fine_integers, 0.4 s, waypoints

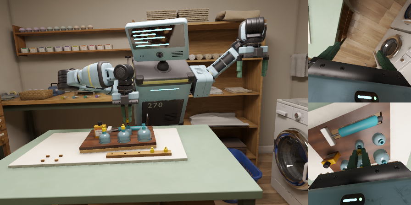R 446 -237 108, 0 0 -100, 17 98 1, 13. L 493 332 282, 0 0 -100, 0 100 0, 110. Base. Camera 1310 -259 344, -97 16 -19, 17 98 -4
44614,-23687,10797,2749,31267,78,1330,49250,33155,28152,-15,31408,3,11000,0,0,0

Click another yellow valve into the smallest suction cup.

44661,-23717,10378,2756,31270,84,23,49256,33151,28146,-14,31409,3,11000,-8,-11,-2
